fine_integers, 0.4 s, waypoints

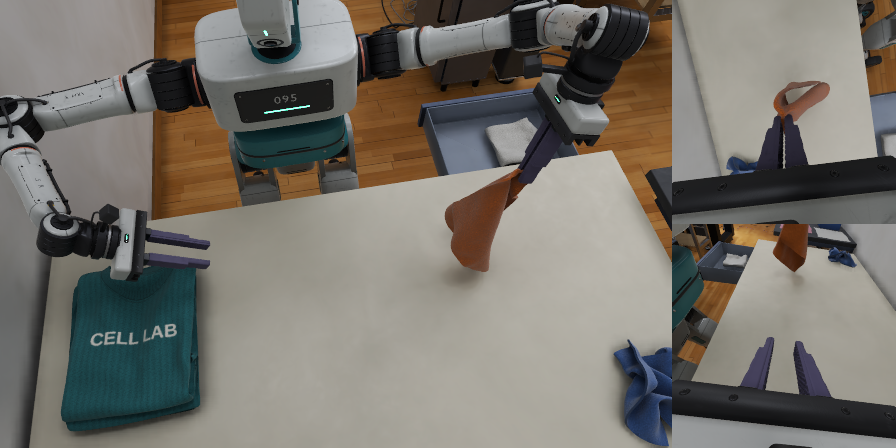R 410 -220 989, 5 82 -57, 100 -6 0, 32. L 455 388 1180, 19 -20 -96, -98 7 -21, 4. Base. Camera 843 -6 1871, -45 7 -89, 18 98 -2
40968,-22036,98896,-16974,-15963,-8903,3207,45468,38754,117958,-21014,22916,-4389,441,0,0,0

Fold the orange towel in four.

41660,-19073,98695,-16701,-15857,-9057,3207,44243,31979,120013,-21471,22683,-5402,612,0,3,-2
